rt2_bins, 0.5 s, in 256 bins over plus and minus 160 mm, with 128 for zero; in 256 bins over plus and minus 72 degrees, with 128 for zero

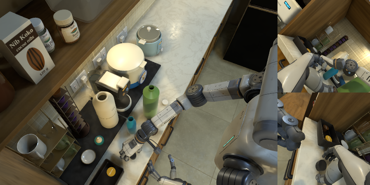R 429 150 24, 0 0 -100, 50 87 0, 56, tips 15 12 124, 21 82 126, 4 83 125, -12 83 122, -27 82 111. L 287 132 128, 71 -71 1, -71 -71 -1, 78, tips 15 0 124, 21 -93 125, 4 -93 125, -13 -94 122, -27 -95 107. Camera 237 386 1087, 28 -46 -84, -87 -49 -2

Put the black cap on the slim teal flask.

0 128 128 122 128 128 128 126 128 134 128 128 123 128 128 121 128 128 123 128 128 127 128 128 128 128 128 128 128 49 128 128 128 128 128 128 128 128 128 128 128 128 128 128 128
